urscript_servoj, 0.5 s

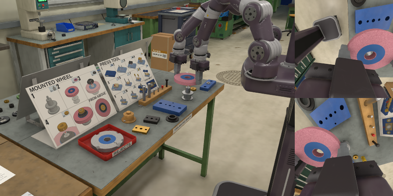R joints -20 42 21 74 -1 42 -45, 515 -29 186, 2 0 -100, 91 -42 2, 0. L joints -26 22 30 105 -1 25 91, 365 40 184, -3 2 -100, 90 -43 -4, 0. Torso joints 851. Base. Camera 41 1392 711, 39 -82 -42, -91 -42 0
servoj([-0.3436, 0.7292, 0.3712, 1.2844, -0.0137, 0.7313, -0.7808]) # right
rq_move(255) # right
servoj([-0.4584, 0.3841, 0.5196, 1.8285, -0.0089, 0.4442, 1.5952]) # left
rq_move(255) # left
set_torso([0.851])
set_base([0.000, 0.000, 0.0000])

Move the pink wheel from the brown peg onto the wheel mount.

servoj([-0.3262, 0.6963, 0.4124, 1.3481, -0.0011, 0.6790, -0.6588]) # right
servoj([-0.4467, 0.3926, 0.5386, 1.8288, -0.0206, 0.3825, 1.4362]) # left
set_base([0.000, 0.000, 0.0001])
